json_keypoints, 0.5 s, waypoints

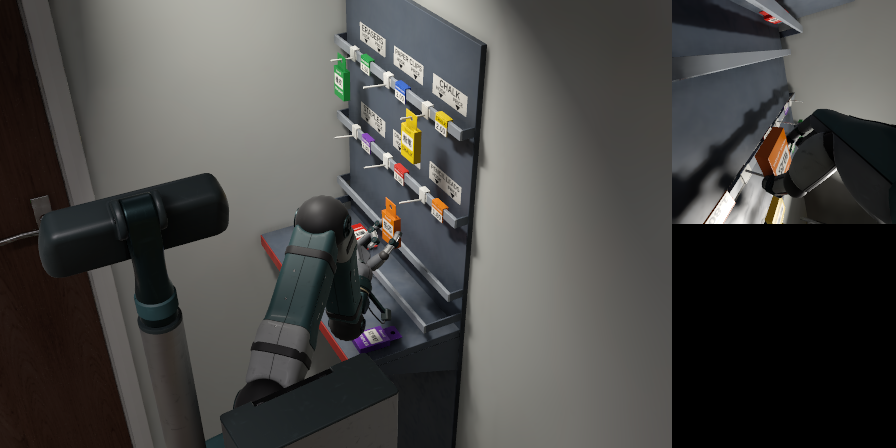R 435 -480 246, -3 -78 63, 100 -5 -2, 32, tips 15 15 124, 15 78 125, 6 45 63. Base. Camera -805 343 1287, 72 -40 -57, -50 -86 -3
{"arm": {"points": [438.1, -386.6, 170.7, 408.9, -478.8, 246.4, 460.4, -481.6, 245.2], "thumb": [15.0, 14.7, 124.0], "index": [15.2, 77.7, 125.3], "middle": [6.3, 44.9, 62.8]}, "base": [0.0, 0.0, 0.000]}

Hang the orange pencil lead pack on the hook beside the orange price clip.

{"arm": {"points": [440.0, -401.1, 169.0, 416.6, -492.4, 245.4, 452.6, -494.7, 245.2], "thumb": [15.5, 28.5, 122.2], "index": [16.3, 64.1, 123.5], "middle": [6.3, 45.0, 62.7]}}
